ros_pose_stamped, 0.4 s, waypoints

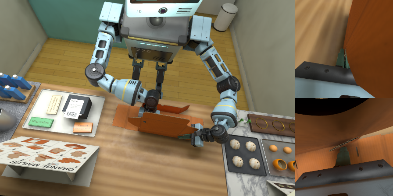R 558 33 23, 41 -2 -91, -5 -100 0, 0. L 591 225 45, -5 -74 -67, -100 4 3, 2. Base. Camera 874 2 898, -50 1 -86, -12 99 8
right_pose: {position: {x: 0.5581, y: 0.0326, z: 0.0234}, orientation: {x: 0.978, y: -0.024, z: 0.207, w: 0.008}}
right_gripper: {position: 0.0000}
left_pose: {position: {x: 0.5911, y: 0.2252, z: 0.0451}, orientation: {x: 0.639, y: -0.653, z: 0.272, w: 0.302}}
left_gripper: {position: 0.0024}
base: {forward: 0.0000, left: 0.0000, turn_left: 0.000}

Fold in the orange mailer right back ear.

right_pose: {position: {x: 0.5184, y: 0.0087, z: 0.0991}, orientation: {x: 0.989, y: -0.031, z: 0.138, w: -0.040}}
left_pose: {position: {x: 0.5917, y: 0.2249, z: 0.0402}, orientation: {x: 0.642, y: -0.652, z: 0.271, w: 0.299}}
left_gripper: {position: 0.0000}
base: {forward: 0.0000, left: 0.0001, turn_left: 0.000}
